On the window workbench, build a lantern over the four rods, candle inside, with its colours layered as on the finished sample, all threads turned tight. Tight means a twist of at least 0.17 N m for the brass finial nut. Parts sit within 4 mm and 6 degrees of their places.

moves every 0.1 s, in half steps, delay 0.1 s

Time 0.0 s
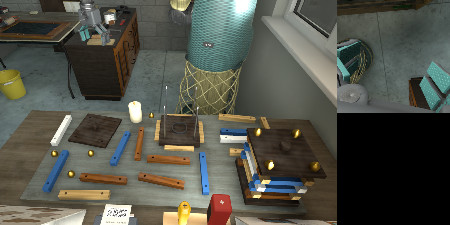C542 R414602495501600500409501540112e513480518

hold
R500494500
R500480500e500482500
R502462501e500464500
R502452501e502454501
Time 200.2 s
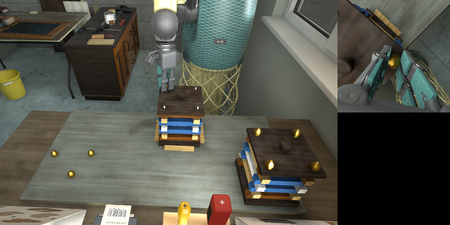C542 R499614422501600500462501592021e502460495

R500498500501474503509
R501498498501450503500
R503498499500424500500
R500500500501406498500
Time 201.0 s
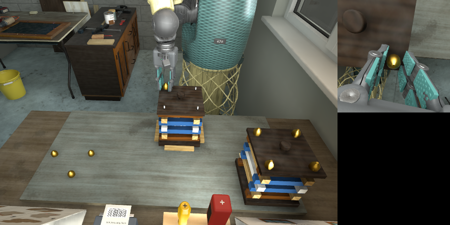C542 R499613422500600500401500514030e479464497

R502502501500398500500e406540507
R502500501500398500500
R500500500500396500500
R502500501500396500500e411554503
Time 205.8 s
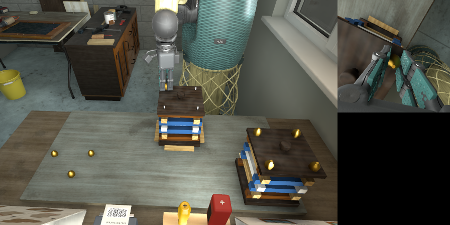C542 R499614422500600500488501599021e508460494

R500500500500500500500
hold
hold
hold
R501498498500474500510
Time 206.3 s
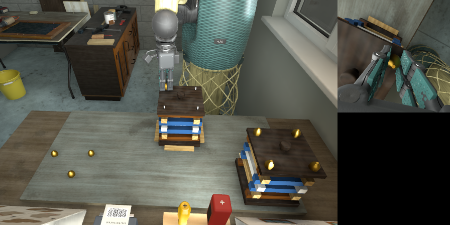C542 R499614422501600500488500599021e508460494

R501498498500446500509
R500498500502420501500
R499500502502400501500
R502500501500390500500e398514512
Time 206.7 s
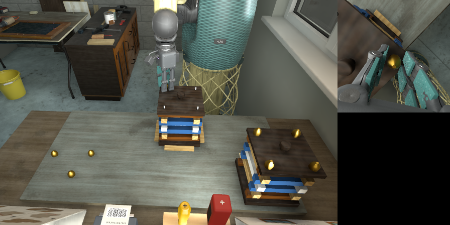C542 R499614422500600500455500589030e500460495

R502500501500390500500
R500500500500390500500e395526512
R502500501500390500500
R502500501500390500500
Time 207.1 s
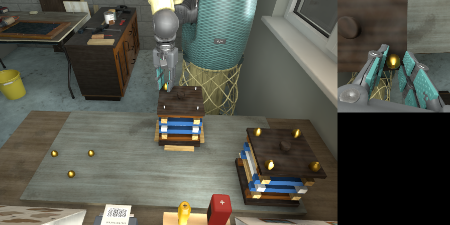C542 R499614422500600500404500527030e478464497

R502502501500390500500e397544506
R502502501500390500500
R500500500500390500500
R500500500500390500500e409558502
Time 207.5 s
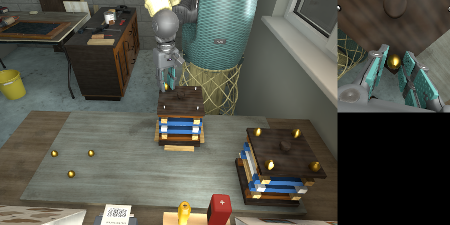C542 R499614422500600500410500455030e457473499

R503500499500392500500
R502500501500392500500e423562499
R502500501500390500500
R502500501500390500500
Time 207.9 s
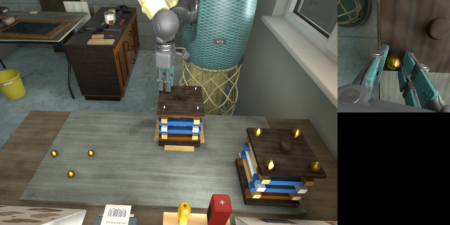C542 R499613422500600500482500402030e438486499

R502500501500390500500e443558497
R503500499500390500500
R500502500500390500500
R500500500500388500500e459552498
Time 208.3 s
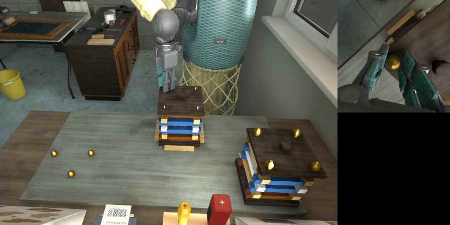C542 R499613422500600500552500415030e426498498

R502500501500388500500
R503500499500392500500
R503500499500396500500e474538496
R502500501500414500500
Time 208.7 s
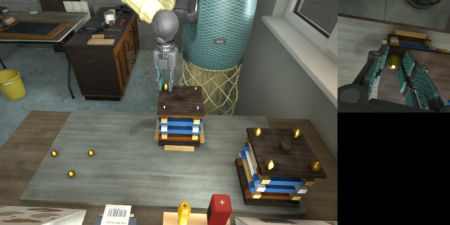C542 R499614422500600500600500491030e419508497

R502500501500438500470
R502500501500484500500
R503500499500532500500e501494503
R503500499500570500500
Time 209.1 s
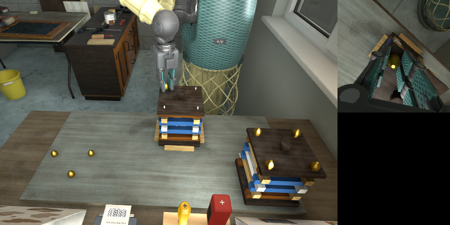C542 R499614422500600500594500533022e416512497

R503500499500594500500
R503500499500606500500e526462504
R503500499500608500500
R503500499500608500500
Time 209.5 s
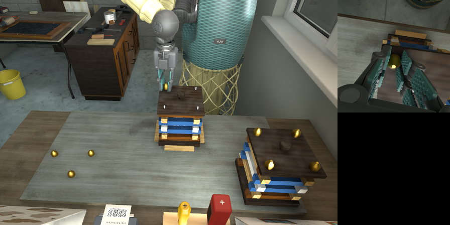C542 R499614422500600500596500471022e420506498

R503498499500608500500e536452503
R503498499500610500500
R501498498500612500500
R501498498500612500500e554446503
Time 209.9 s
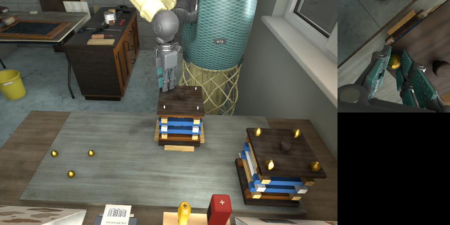C542 R499614422500600500545500411022e428496498

R501498498500610500500
R501498498500610500500e567442499
R501498498500612500500
R501498498502612501500e584440498
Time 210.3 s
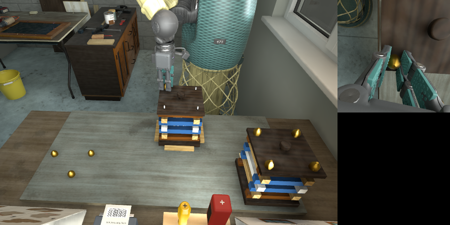C542 R499614422501600500464500407022e441484499

R501498498502610501500
R501498498501610503500e595448496
R501498498501610503500
R501498498500610500500
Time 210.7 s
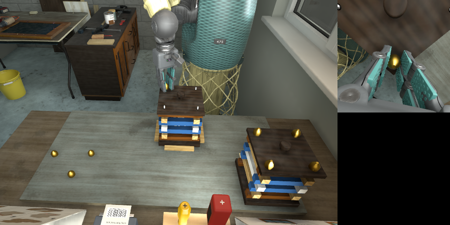C542 R499614422501600500407501464022e459472499

R501498498500610500500
R499498497499610502500e606466489
R499498497501610503500
R499498497502610501500
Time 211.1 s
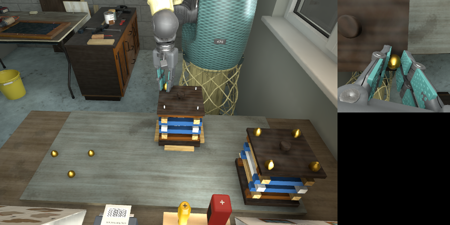C542 R499614423501600500406501535022e480464497

R499496497500610500500
R499496497499594502500
R499496497501572503500e566494492
R501496498499542502500
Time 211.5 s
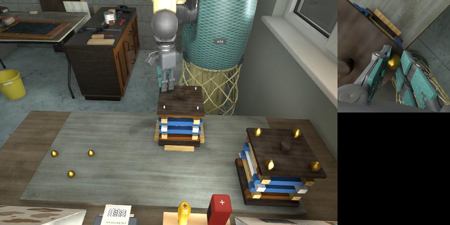C542 R499614423501600500461501592022e501460495

R501496498500516500500
hold
hold
R501498498500476500510
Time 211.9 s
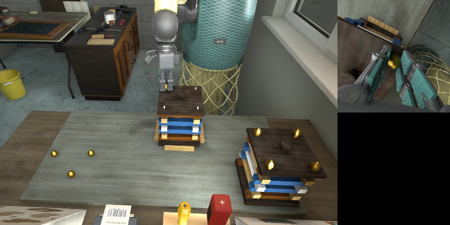C542 R499614422500600500488500599022e506460494

R501498498500448500509
R500498500500420500500
R501500503500398500500
R501500503500390500500
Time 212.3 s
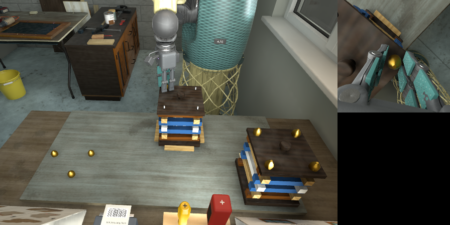C542 R499614422500600500455500589031e497461495

R502500501500390500500e399522510
R503500499500390500500
R500500500500390500500e396534508
R502500501500390500500e396542508
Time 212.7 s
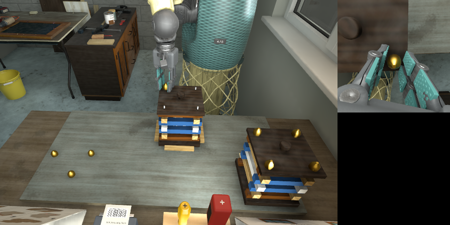C542 R499614422501600500404501527031e476465497

R502500501499390502500
R502500501499390502500e402552505
R502500501500390500500
R500502500500390500500
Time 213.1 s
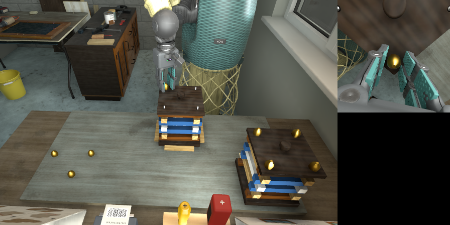C542 R499614422500600499410500456031e455474499

R500502500500390500500
R503500499502390501500e426562498
R503498499500390500500
R502500501500390500500
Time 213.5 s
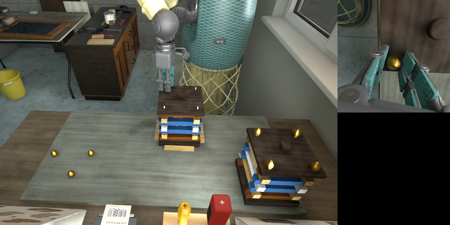C542 R499614422500600500483500402031e437487499

R501502503500390500500e446556497
R502500501500390500500
R503500499500390500500
R502500501500392500500e463550495
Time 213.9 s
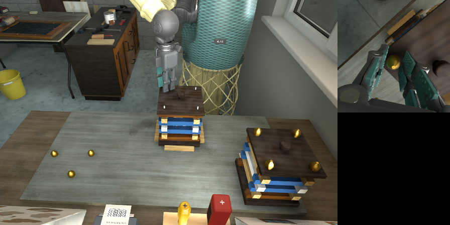C542 R499614422500600500552500415031e425499498

R502500501500394500500
R500502500500396500500
R501500498500396500500e474540496
R503500499500412500500
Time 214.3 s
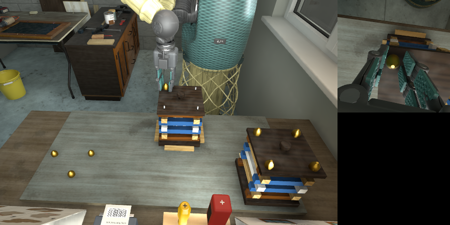C542 R499614422500600499599500489031e418509497

R502500501500434500470
R502500501500480500500
R502498501500528500500
R503498499500568500500e513480501
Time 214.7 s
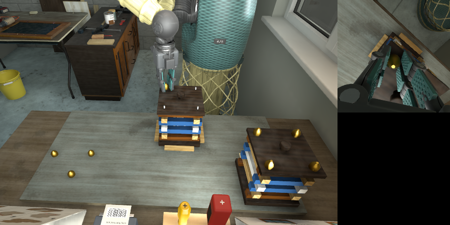C542 R498614422500600500594500534021e415513497

R503498499500592500500
R503498499500604500500e524464503
R503498499500606500500
R503498499500608500500
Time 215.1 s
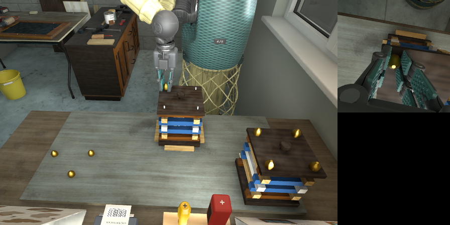C542 R499614422500600500596500473021e419507497

R503498499500610500500e536454503
R503498499500610500500
R503498499500610500500e544450502
R503498499500612500500
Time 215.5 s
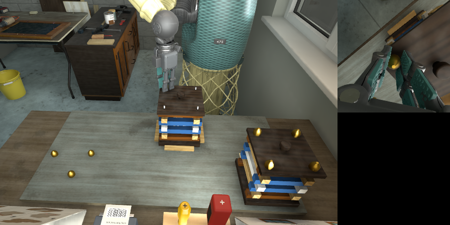C542 R499614422500600500546500411021e427498498

R503498499500610500500
R503498499500610500500e566442501
R503498499500612500500
R501498498500612500500e578442500
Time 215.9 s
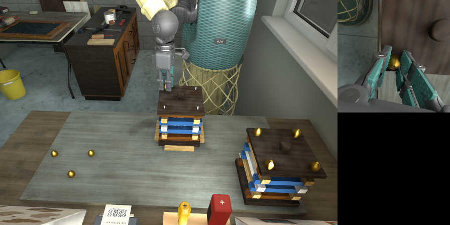C542 R499614422501600500466500406021e439486499

R501498498502610501500
R501498498502610501500e590446495
R501498498500610500500
R501498498500610500500
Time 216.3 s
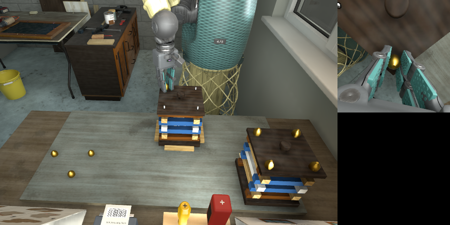C542 R499614422501600500407501462021e457474498

R501496498502610501500e604458492
R501496498502610501500
R501496498501612503500e605470490
R501496498501612503500
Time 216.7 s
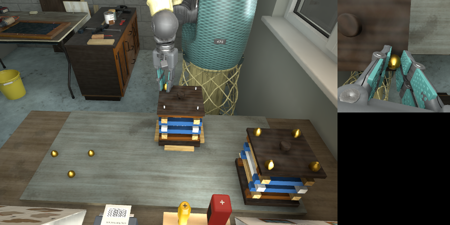C542 R499614422501600500406501533021e478465497

R501496498499610502500
R501496498500596500500
R501496498500574500500
R499496497499544502500
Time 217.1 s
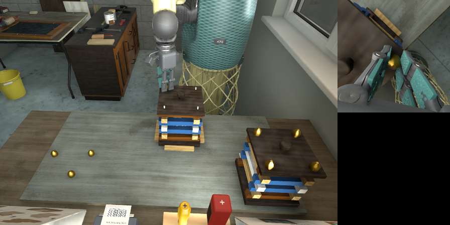C542 R499614423501600500468501595021e498461495

R501496498499518502500
hold
hold
R501496498500474500510
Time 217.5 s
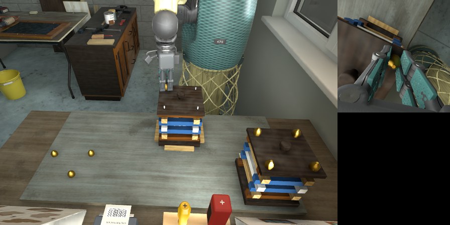C542 R499614422500600500488501599021e505460494

R501496498500448500509e451502507
R500498500500420500500
R501500503500398500500e408512511
R502500501500390500500e398520512
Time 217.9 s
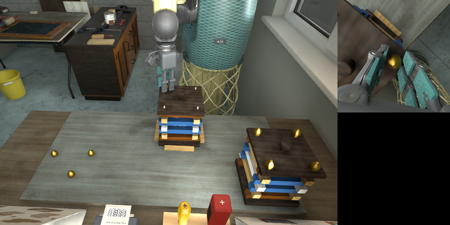C542 R499614422500600500455501589030e496461495

R502500501500390500500
R502500501500390500500e398530509
R502500501499390502500e394538507
R500502500499390502500
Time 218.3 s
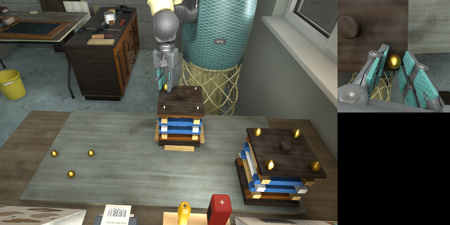C542 R499614422501600500404501527030e474466497

R500502500500390500500
R502500501502390501500e402554505
R502500501500390500500
R502500501500390500500
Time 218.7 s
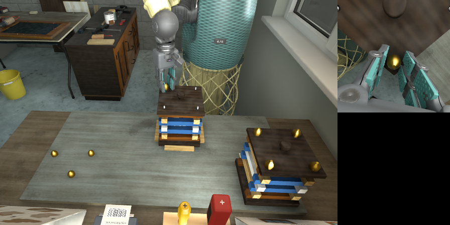C542 R499614422500600500410500456030e452476498

R502500501500390500500
R503500499500390500500e427562499
R503500499500390500500
R500500500500390500500
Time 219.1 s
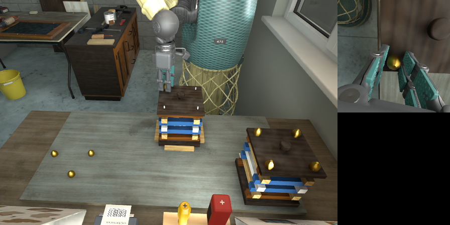C542 R499614422500600500483500402030e435489499

R500500500500390500500e448556496
R502500501500390500500
R502502501500390500500e460552496
R502502501500392500500
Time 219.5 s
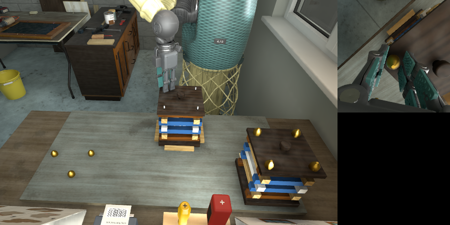C542 R499614422500600500552500415030e424500498

R503500499500394500500
R502498501500394500500e472542496
R502500501500396500500
R500500500500412500500
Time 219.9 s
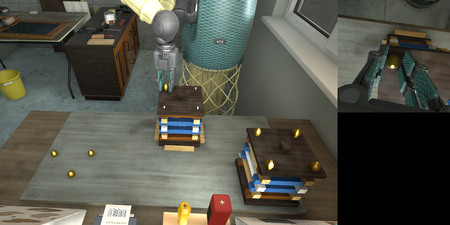C542 R499614422500600500598500479030e417510497

R501500498500434500470
R503500499500480500500e493512500
R502500501500528500500
R502500501500568500500
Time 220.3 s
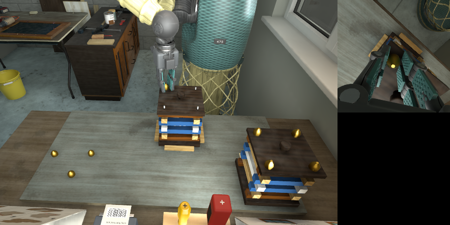C542 R499614422500600500594500534022e415514497

R503500502500594500500e519468503
R503500502500604500500
R502500501500606500500
R503498502500608500500e529458502
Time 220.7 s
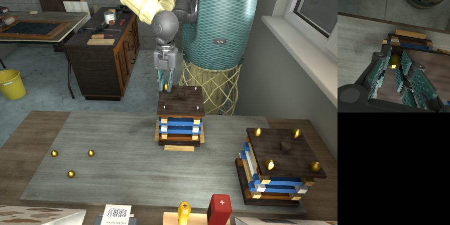C542 R498614422500600500598500482021e418508497

R503498502500610500500
R502498501500610500500
R503498499500610500500e544450502
R503498499500612500500
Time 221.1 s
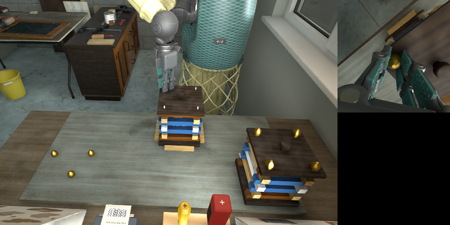C542 R498614422500600499555499417021e426498498

R503498499500612500500e557444500
R503498499502610501500
R503498499502610501500
R503498499500612500500e578440500
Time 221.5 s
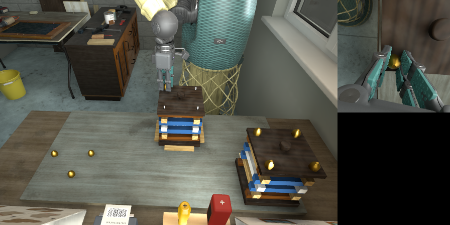C542 R499614422501600500466500406021e437487499

R501498498500610500500
R501498498502610501500e590446495
R501498498502610501500
R501498498501610503500e600450494
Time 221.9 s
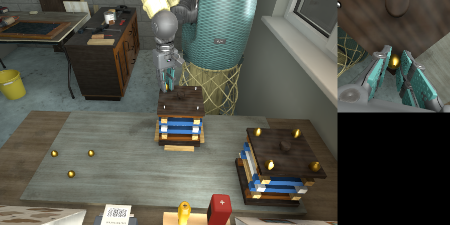C542 R499614423501600500407501462021e455475498

R501498498499612502500
R501496498500612500500
R499496497502610501500
R499496497501610503500e605472488
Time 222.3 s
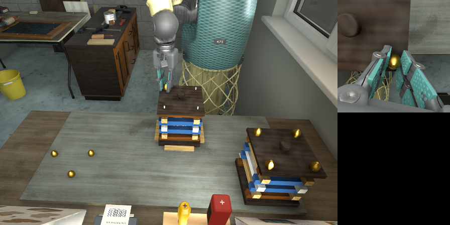C542 R499615423501600500410501543021e476465497

R499496497501610503500
R501498498500596500500
R501496498500574500500
R501496498499544502500
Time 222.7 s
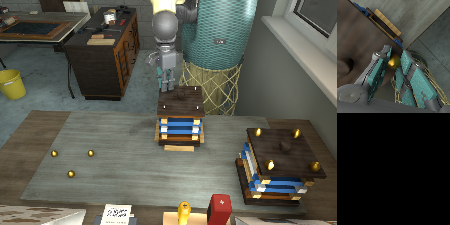C542 R499615422501600500467501595021e496461495

R501496498499518502500
hold
hold
R500500500500500500500
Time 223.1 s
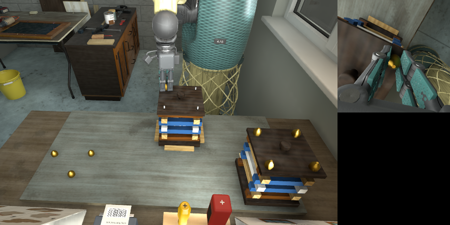C542 R499615422500600500488500599021e502460494

hold
hold
hold
R501498498500472500510
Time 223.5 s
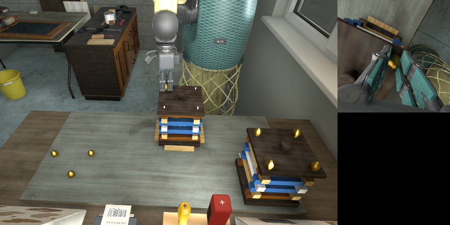C542 R499615422500600500489501599021e502460494

R501496498500446500509
R500496500500420500500
R501500503502400501500e411514510
R502502501502390501500
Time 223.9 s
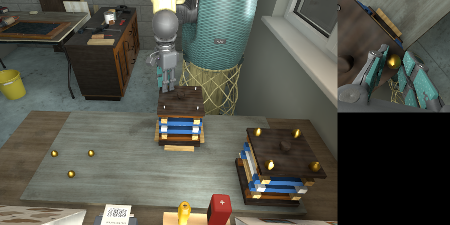C542 R499614422500600500446501584030e494461495

R500502500500388500500
R500500500500390500500e394532511
R502500501500390500500
R502500501500390500500
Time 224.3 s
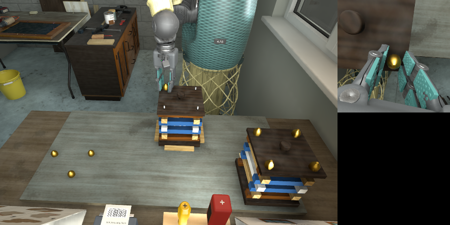C542 R499614422500600500401500516030e472467497

R502500501500390500500e401550507
R502500501500390500500
R500500500500390500500
R500500500500390500500e417560500
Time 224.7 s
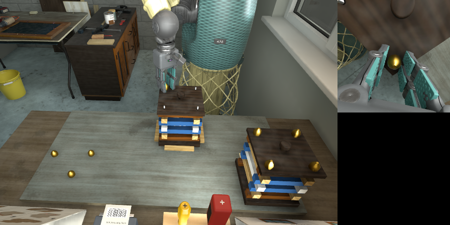C542 R499614422500600500416500446030e451477498

R502502501500390500500
R502500501500392500500e430560499
R502500501500390500500
R503500499500390500500
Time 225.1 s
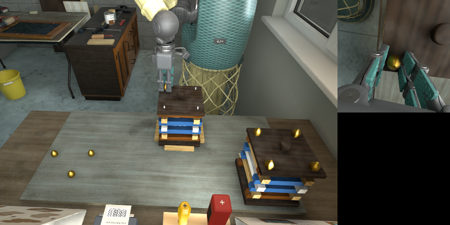C542 R499614422500600500492500400030e434490498

R503500499500390500500e452556498
R502500501500390500500
R500500500500390500500
R502500501500392500500e464546497
